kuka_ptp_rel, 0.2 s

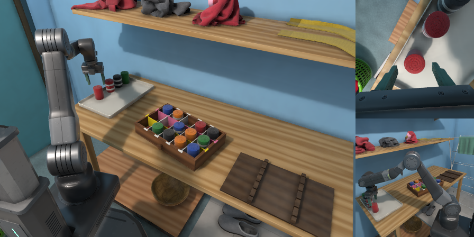R joints -26 44 60 -1 71 6, 644 213 114, 8 3 -100, 34 -94 0, 74. Torso joints 322. Base. Camera -441 -540 768, 78 19 -60, 24 -97 1

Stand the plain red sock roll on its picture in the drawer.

PTP_REL {A1 0.00, A2 0.54, A3 0.52, A4 0.00, A5 -1.05, A6 0.01}
